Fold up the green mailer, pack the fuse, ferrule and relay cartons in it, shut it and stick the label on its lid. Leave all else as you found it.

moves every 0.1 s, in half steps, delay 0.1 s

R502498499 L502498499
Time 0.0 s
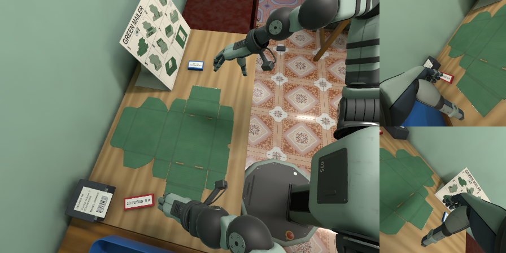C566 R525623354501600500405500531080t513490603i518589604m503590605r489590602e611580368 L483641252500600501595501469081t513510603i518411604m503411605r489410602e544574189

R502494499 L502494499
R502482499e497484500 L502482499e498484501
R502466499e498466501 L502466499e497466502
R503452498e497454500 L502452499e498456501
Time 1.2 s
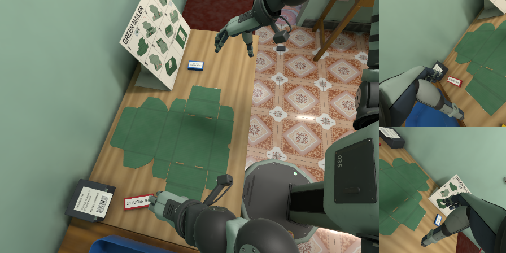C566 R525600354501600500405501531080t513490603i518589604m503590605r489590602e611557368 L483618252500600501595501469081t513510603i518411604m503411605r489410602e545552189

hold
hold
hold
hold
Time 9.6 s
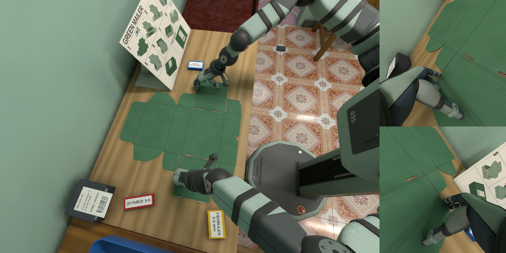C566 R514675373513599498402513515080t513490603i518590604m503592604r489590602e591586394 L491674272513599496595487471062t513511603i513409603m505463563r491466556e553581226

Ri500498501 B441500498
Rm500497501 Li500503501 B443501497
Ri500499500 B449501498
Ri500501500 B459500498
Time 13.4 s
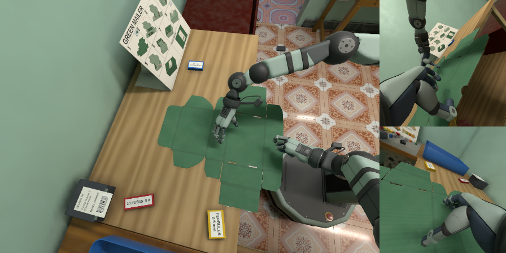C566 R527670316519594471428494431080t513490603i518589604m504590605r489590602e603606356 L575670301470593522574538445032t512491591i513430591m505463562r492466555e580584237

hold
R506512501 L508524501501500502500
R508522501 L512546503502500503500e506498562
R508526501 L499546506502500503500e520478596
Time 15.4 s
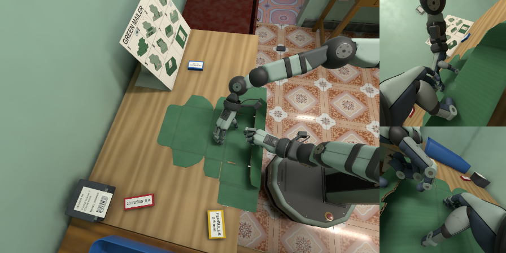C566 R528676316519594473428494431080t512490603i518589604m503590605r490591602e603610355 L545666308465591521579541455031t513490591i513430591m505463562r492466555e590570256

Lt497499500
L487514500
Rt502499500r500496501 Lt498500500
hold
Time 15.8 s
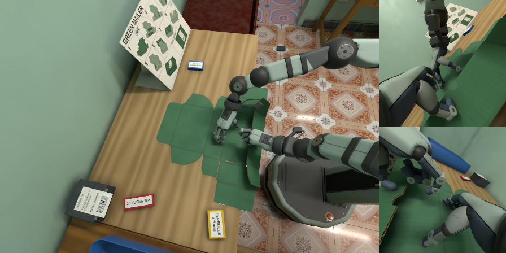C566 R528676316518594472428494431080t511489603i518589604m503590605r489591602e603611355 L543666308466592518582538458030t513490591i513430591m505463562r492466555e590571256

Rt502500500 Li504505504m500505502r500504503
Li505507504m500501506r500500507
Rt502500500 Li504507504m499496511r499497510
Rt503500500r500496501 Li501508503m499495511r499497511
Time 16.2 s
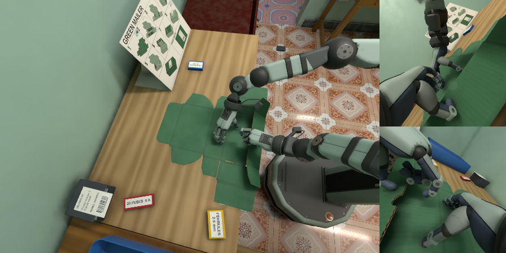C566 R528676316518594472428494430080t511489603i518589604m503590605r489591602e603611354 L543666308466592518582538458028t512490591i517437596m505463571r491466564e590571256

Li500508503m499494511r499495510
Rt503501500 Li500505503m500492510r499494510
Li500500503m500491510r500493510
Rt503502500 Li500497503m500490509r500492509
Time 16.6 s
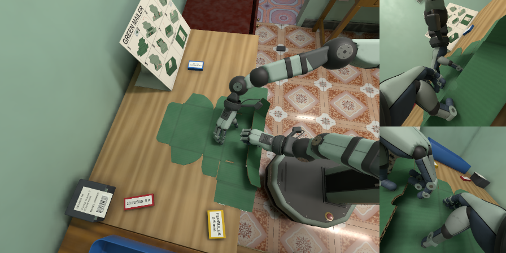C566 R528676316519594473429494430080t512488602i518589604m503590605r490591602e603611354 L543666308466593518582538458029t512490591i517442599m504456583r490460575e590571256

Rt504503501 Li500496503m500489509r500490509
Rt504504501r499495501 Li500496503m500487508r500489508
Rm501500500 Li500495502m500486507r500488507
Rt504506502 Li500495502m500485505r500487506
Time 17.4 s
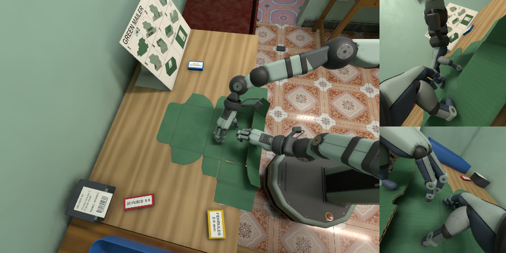C566 R528676317519594473429494430080t512490603i518589604m504590605r490590602e603611354 L543666308466593517582538458050t512490591i517429606m503426599r490437592e590571256

Rt505507501 Li500494501m500495503r500496504
Rt504505501r499496502 Li500495500m500495503r500496503
Rt504504500 Li500494500m500495503r500495503
R505526493t504503500 Li500494500m500495502r500495503
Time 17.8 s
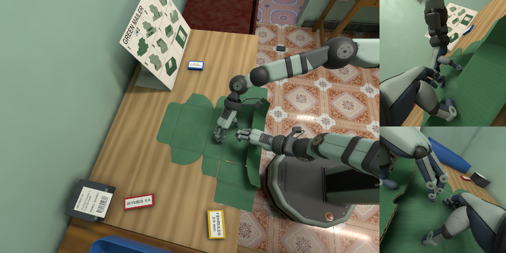C566 R528676317519594473429494430080t513491603i518589604m503590605r490590602e603611354 L543666308466592517582538458057t512490591i517422606m504419603r491431597e590571256

Li500495500m500494502r500495503
Rt504503501 Li500494499m500494501r499495502
Rt504504501 Li500493498m500494501r499494502
Lr500494502
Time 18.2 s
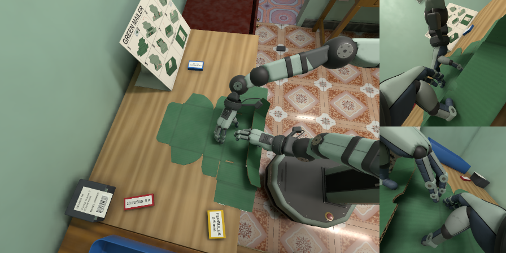C566 R528676317518594472429493430080t513490602i518589604m503590605r490589603e603611355 L543666308466592517582538458065t512490591i517414605m503412605r490424600e590571256

Lr500494501
Lr500494501
Rr498497500 Lr500494501
Rt503504501 Lr500494501
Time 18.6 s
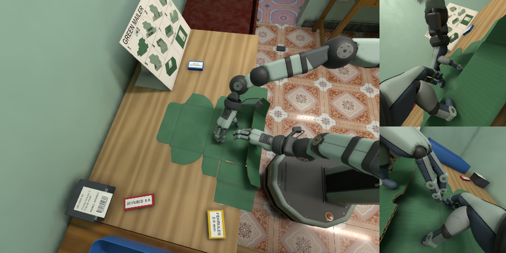C566 R528676317518594472429493430080t513490602i518589604m503590605r490589602e603611355 L543666308466592517582538458067t512490591i517411604m503410605r490416602e590571256

Lr500494500
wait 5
Rr498498501
hold
Rr498498502
hold
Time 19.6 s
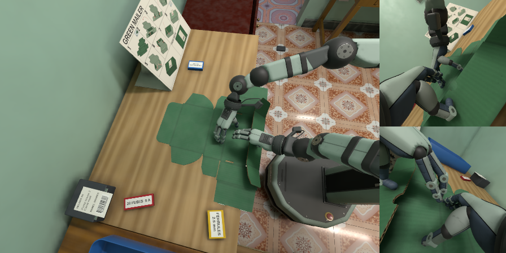C566 R528676317518594472429494430080t513490602i518589604m503590605r490590602e603611355 L543666308466592517582538458067t512490591i517411604m503410605r490410602e590571256

hold
hold
Rr498498500
hold
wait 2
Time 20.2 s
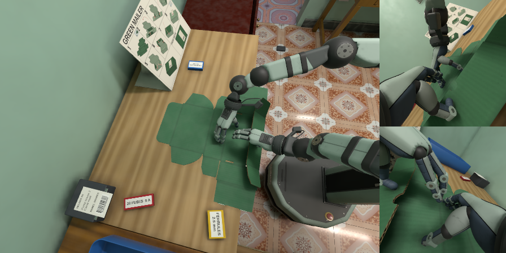C566 R528676317518594472429494430080t513490602i518589604m503590605r489590602e603611355 L543666308466592517582538458067t512490591i517411604m503410605r490410602e590571256

hold
hold
Rr498499500
hold
hold
Rr498499501
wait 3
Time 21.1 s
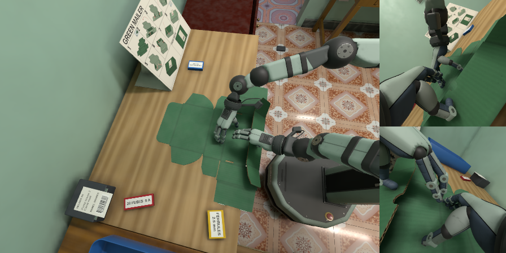C566 R528676317519594472429494430080t513490602i518589604m503590605r489590602e603611355 L543666308466592517582538458067t512490591i517411604m503410605r490410602e590571256

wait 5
Rr498499500
hold
hold
L503496498503508508500
L513476497507516512500
L516458498507518512500
L512448493505520506500t499500500
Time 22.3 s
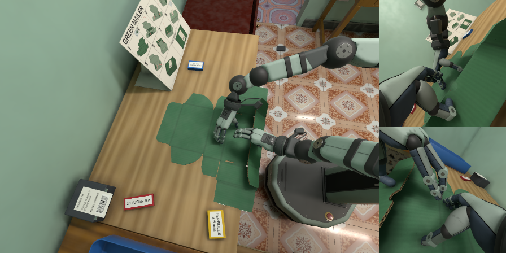C566 R528676317519594472429494430080t514489602i518589604m503590605r491589602e603610355 L545663308463590522577543453067t511490591i517411604m503410605r490410602e591566254

Rr496501501 L495452471500522500500
R508522494t501504501 L478462446496526495500
R509504493t501504501 L466476428493528491500
R509484493499504498500t501504501 L457488417491528489500
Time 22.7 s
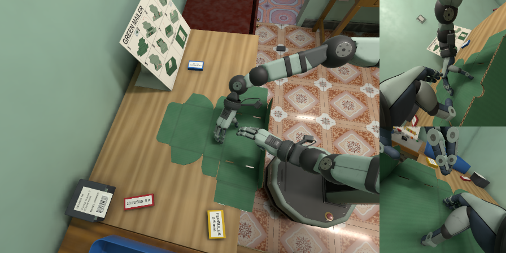C566 R528676317519594472428494430080t515491603i518589604m503590605r489590603e604609356 L542653298469591527567541438067t510490591i517411604m503410605r490410602e594560241

R512472493502514499500t499501500r497500500 L450496414490528487500
R518468496507524499500t498497500r501500499 L445500421491526489500
R526478497511530501500r502500499 L437510440491526492500
R526492497512532503500e514470530 L424522458492526493500
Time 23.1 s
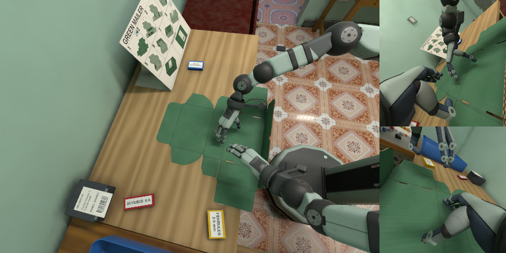C566 R530671315516595473420496440080t514491603i518589604m503590605r487590602e607599365 L531653283480595525557532425067t510490591i517411604m503410605r490410602e590564229

R523500497511532501500e511484524 L415532473493524495500
R522502498511532501500r501500500 L414538481495522497500
R522500498511530501500 L423536487496520498500
R520500497511528501500 L433532489496516498500e467620490
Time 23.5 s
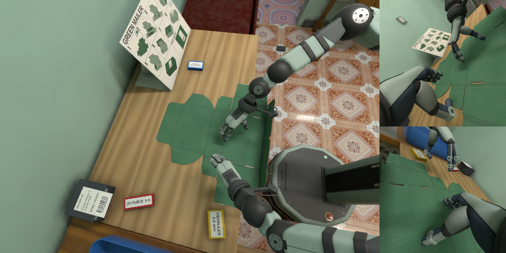C566 R535671315509597479408500460080t513490603i518589604m503590605r489590602e609594369 L513660278488597523544526414067t510490591i517411604m503410605r490410602e580585228

R520500497511528501500 L447536491497512500500e477622493
R522500498511530501500 L470552491
R522500498511532501500 L490552497500502500500
R523502497513532500500 L500526503
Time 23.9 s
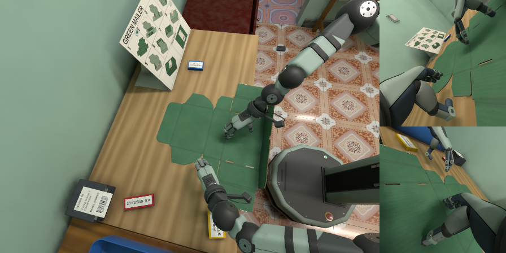C566 R538671315504599485402501482080t513490603i518589604m503590605r490590602e609590367 L503670276491597522537524410067t510490591i517411604m503410605r490410602e577605227

R523500497513534500500
R523500497513534500500
R523502497514534502500
R520502497514534502500
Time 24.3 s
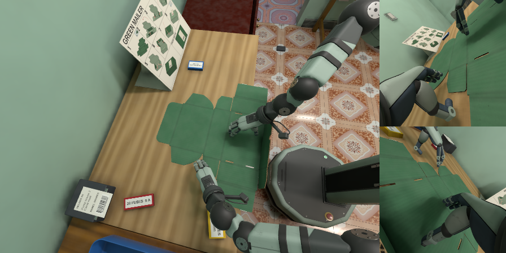C566 R543672314501600494400502507080t513490603i518589604m503590605r490590602e607588359 L503672276491597523537524410067t510490591i517411604m503410605r490410602e577606228

R516500498511526501500
R510498500506514501500
hold
hold
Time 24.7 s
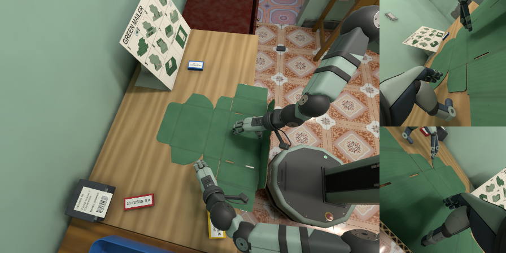C566 R545672314500600500403500523080t513490603i518589604m503590605r490590602e605587353 L503672276491597523537524410067t510490591i517411604m503410605r490410602e577606228

hold
hold
L506498501
L507496502
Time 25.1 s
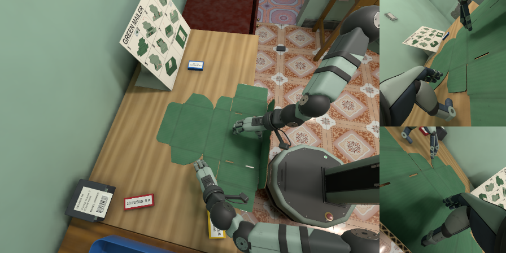C566 R545672314500600500403500522080t513490603i518589604m503590605r490590602e605587353 L503672276491597523537524410067t510490591i517411604m503410605r490410602e577606228

L507496502
hold
hold
hold
R497512502500504500500 L493506513498506501500
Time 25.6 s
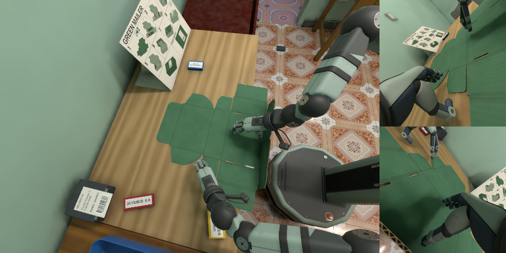C566 R545672314500600500403500522080t513490603i518589604m503590605r490590602e605587353 L503672276491597523537524410067t510490591i517411604m503410605r490410602e577606228

R491526502500508500500 L481514525498510501500
R491534502500508500500 L488522517500508500500
R496534501 L501524507
R504526499 L507512512e503510510
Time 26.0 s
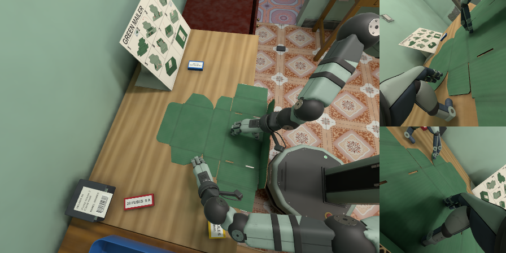C566 R543676314499600501404499527080t513490603i518589604m503588604r490590602e604591350 L500676280492597523532524408067t510490591i517411604m503410605r490410602e579623235

R506524501 L510506523e499494506
Rm502501502e498522507 L508504527e498492507
L507504528e499494508
L507504525e498494507
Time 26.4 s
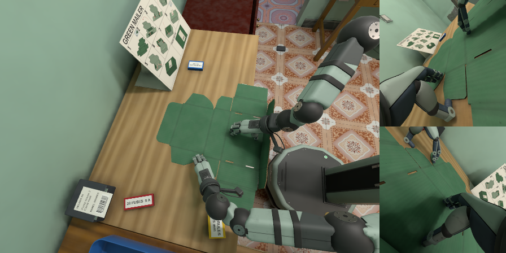C566 R543677314498600501404497527080t512489603i518589604m502589604r490590602e604592350 L502677283491597522532524408068t509491591i517411604m503410605r490410602e578620236

R506524501 L508504519502500499500e499500506
Rm503502502 Le501504504
hold
Rm504503502
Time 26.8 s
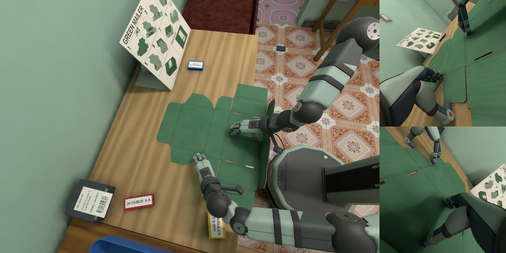C566 R543676314497600502404497528080t512489603i518589604m502589605r490590602e604592350 L502676283491597522532524408069t506492591i517411604m503410605r490410602e578620236

Rt502500500
L504504512512500503500
L503500508526500507500
Rm504504501 L504496502534500511500
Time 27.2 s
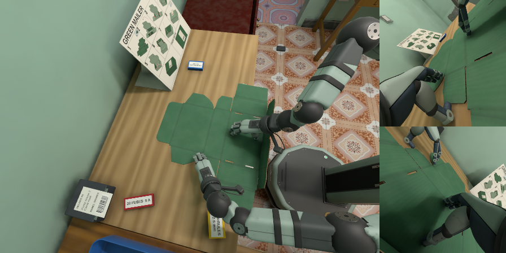C566 R543676314497600502404496528080t513489603i518589604m503589606r490590602e604592350 L502676284489595530532532411069t505492591i517411604m503410605r490410602e579622233

Rt501501500 L505492503537500511500
L507486505537500511500
Rt501502500 L507480505538502513500t505498500
L506474508529502510500
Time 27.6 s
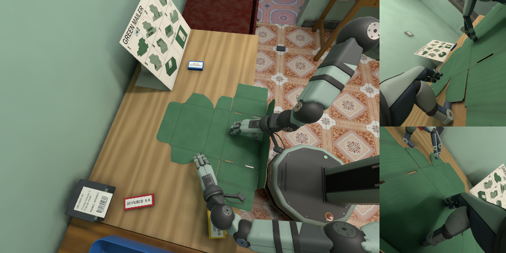C566 R543676314497600502404496528080t513489603i518589604m503589606r490590602e604592350 L502673283482584551528554420069t505492591i517411604m503410605r490410602e581630229

Rt501503500m504505500 L507470515518500506500
Rt501503501 L507464525510500503500
Rt501504501 L508464532
Rt501506502m504503500 L511468540
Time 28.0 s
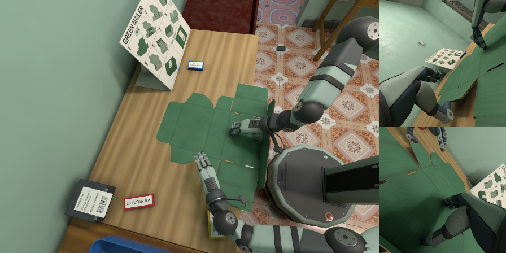C566 R543676314497600502404497528080t513490602i518589604m503591605r490590602e604592350 L503664285478577560525564427068t506491591i517411604m503410605r490410602e580625226

Rt501505501 L514472547
R506524501496498495500 L515482554498500497500
Rm504500501 L516492559489500493500
R503524500t501503500m503499501 L514504560484502492500
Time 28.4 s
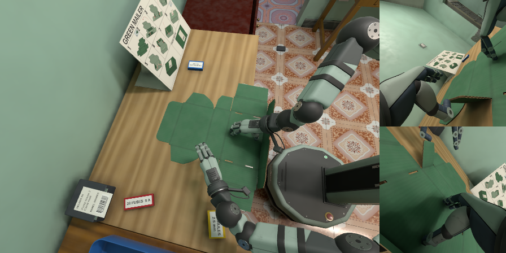C566 R543676314498600501404498528080t513491603i518589604m504593605r490590602e604592351 L505658292478578558526562426065t507488590i517411604m503410605r490410602e577611227

Rm503498501 L513516558484502492500
Rm502497501 L512528554485500491500
Rt500504501m502497502 L509526554489498496500
L511530550
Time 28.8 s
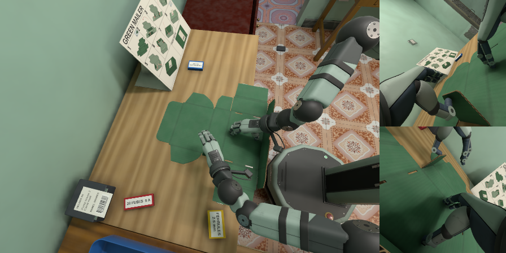C566 R543677314498600501404498528080t513490602i518589604m504592604r490590602e604592351 L508662305483586548529551419067t510490591i517411604m503410605r490410602e577607235

Rm501497502 L512534544497500500500
Rm501497502 L509534534
Rt500505501m501496502 L505532522
L502518499494506502500
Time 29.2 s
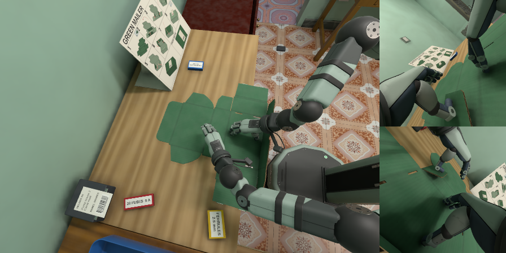C566 R543677314497600501404497528080t513490602i518589604m504592605r490590602e604592351 L510668312483587547529550418067t510490591i517411604m503410605r490410602e577612240

Rm501495502 L499496473485516507500
L499482457479524509500
L498480453476526509500
Rm501494502 L496482457476526509500
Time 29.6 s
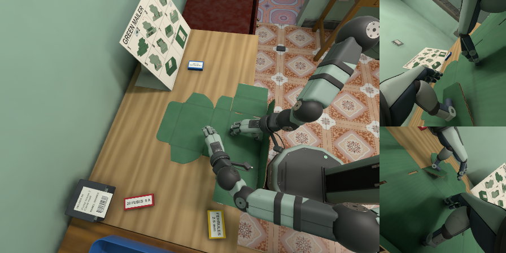C566 R543677314498600501404497528080t513490602i518589604m503592605r490590602e604592351 L510667304484592537513539409067t510490591i517411604m503410605r490410602e577611239

L497484464476524511500
Rm501493502 L496490472477522513500
L493492478478522517500
Rm502493502 L495498481476522519500
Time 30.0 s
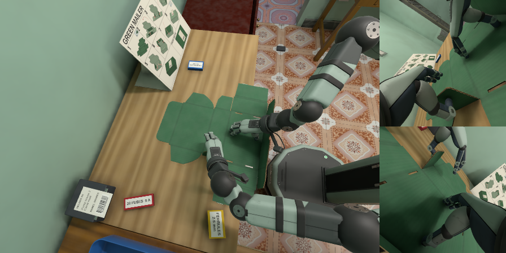C566 R543677314497600501404497528080t513490602i518589604m503592605r490590602e604592351 L509665298481595525495525403067t511490591i517411604m503410605r490410602e577611240

Rt500505501m502492502 L494496482476522519500
Rm502492503 L493494485476520519500
L493498485478520517500
Rm501491503 L496496488484514512500
